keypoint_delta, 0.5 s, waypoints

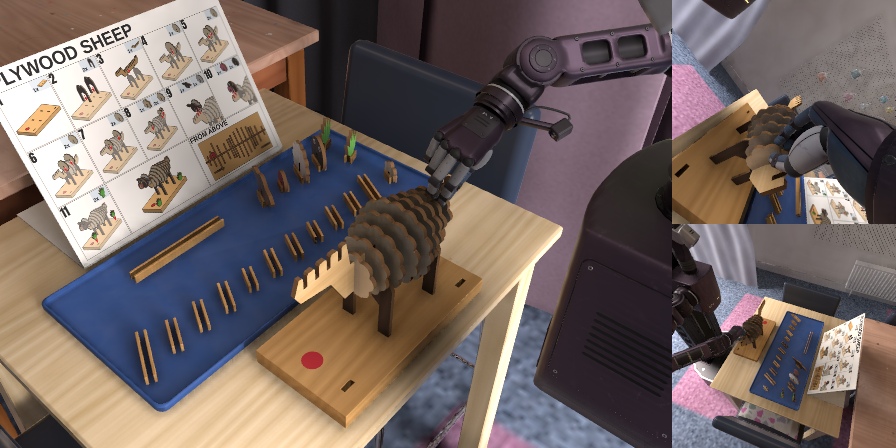R 140 544 696, -41 90 -13, -52 -35 -78, 10, tips 13 25 103, 17 48 105, 3 49 102, -8 34 55, -18 33 50. Base. Camera 712, 0 65 76, 100 0 0

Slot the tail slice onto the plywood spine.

R480485558528508513514509512t499498501i501498499m500500500r500500500l500500500 B500500500
